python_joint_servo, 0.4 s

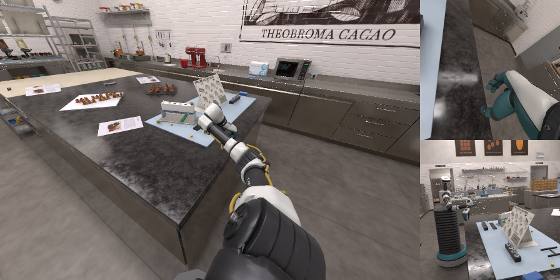R joints 23 61 71 19 -111 98, 314 -726 83, 0 0 -100, -58 -82 0, 41, tips 15 19 125, 23 75 125, 6 75 125, -10 41 66, -21 39 59. Torso joints 346. Base. Head -58 34. Camera 53 -83 563, 41 -70 -58, -85 -53 3
arm.servo_j([0.408, 1.070, 1.246, 0.327, -1.930, 1.707])
arm.gripper.move(0.041)
arm.move_thumb(0.015, 0.019, 0.125)
arm.move_index(0.023, 0.075, 0.125)
arm.move_middle(0.006, 0.075, 0.125)
arm.move_ring(-0.010, 0.041, 0.066)
arm.move_little(-0.021, 0.039, 0.059)
torso.move(0.346)
base.move(0.000, 0.000, 0.000)
head.move(-1.016, 0.599)

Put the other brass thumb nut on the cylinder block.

arm.servo_j([0.409, 1.070, 1.239, 0.327, -1.924, 1.704])
base.move(0.085, 0.079, -0.049)
